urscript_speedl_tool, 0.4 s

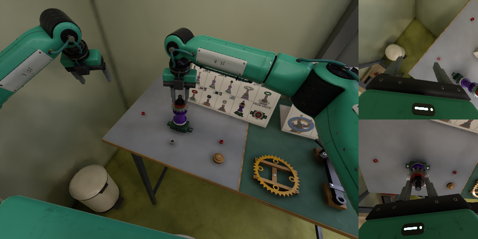R 3 397 474, 1 100 -2, 99 -1 -11, 37. L -317 338 524, -5 94 34, 99 0 15, 86. Base. Camera 561, 0 73 68, 100 0 0

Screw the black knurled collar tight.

speedl(in_tool([0.002, -0.002, 0.002, -0.01, 0.00, -1.16]), a=5) # right
rq_move(254) # right
speedl(in_tool([0.000, 0.000, 0.000, 0.00, 0.00, 0.00]), a=5) # left
rq_move(55) # left
set_base([0.000, 0.000, 0.000])
